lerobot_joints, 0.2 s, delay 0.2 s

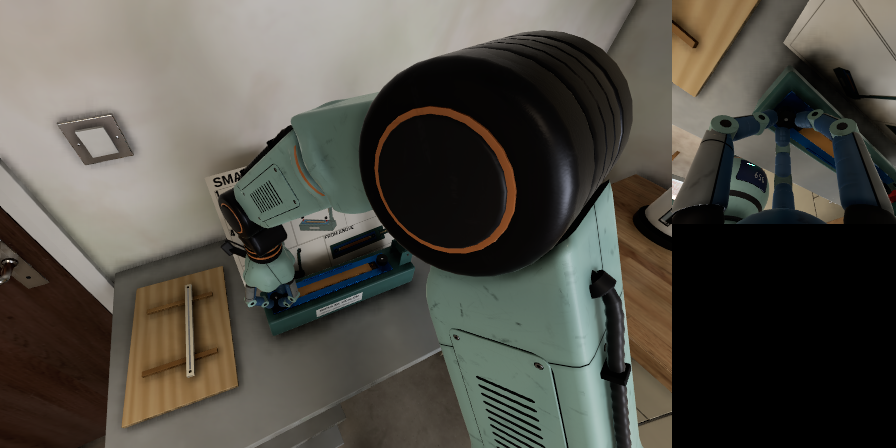R joints -26 19 108 -5 47 101, 404 200 86, 0 0 -100, 31 -95 0, 16, tips 0 -17 145, 14 15 145, -10 4 145. Torso joints 281. Base. Camera 50 184 635, 67 -21 -71, -30 -96 0
{"j1.pos": -26.2, "j2.pos": 19.0, "j3.pos": 107.7, "j4.pos": -4.7, "j5.pos": 46.9, "j6.pos": 101.0, "grip.pos": 11, "thumb_x.pos": 0.0, "thumb_y.pos": -16.7, "thumb_z.pos": 144.7, "index_x.pos": 14.2, "index_y.pos": 14.6, "index_z.pos": 145.3, "middle_x.pos": -10.2, "middle_y.pos": 4.0, "middle_z.pos": 145.4, "t1.pos": 281.5, "forward.pos": 0.0, "left.pos": 0.0, "turn_left.pos": 0.0}

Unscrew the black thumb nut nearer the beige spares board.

{"j1.pos": -26.6, "j2.pos": 18.9, "j3.pos": 107.2, "j4.pos": -5.1, "j5.pos": 47.3, "j6.pos": 119.6, "grip.pos": 17, "thumb_x.pos": 0.0, "thumb_y.pos": -20.4, "thumb_z.pos": 144.8, "index_x.pos": 17.9, "index_y.pos": 16.1, "index_z.pos": 145.3, "middle_x.pos": -13.3, "middle_y.pos": 5.9, "middle_z.pos": 145.4, "t1.pos": 281.5, "forward.pos": 0.0, "left.pos": 0.0, "turn_left.pos": 0.0}
